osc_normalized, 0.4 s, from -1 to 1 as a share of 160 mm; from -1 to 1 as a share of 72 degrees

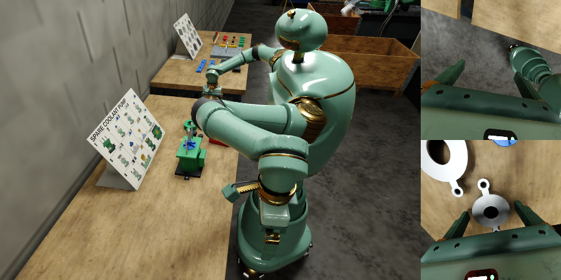R 418 -496 28, 0 0 -100, 100 -6 0, 100. L 205 580 360, 0 0 -100, 0 -100 0, 110. Base. Camera 299 899 853, 7 -78 -63, -99 -10 2

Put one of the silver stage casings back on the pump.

[0.002, 0.000, 0.000, 0.000, 0.000, 0.000, -0.23, 0.000, 0.000, 0.000, 0.000, 0.000, 0.000, -1.00, 0.000, 0.000, 0.000]
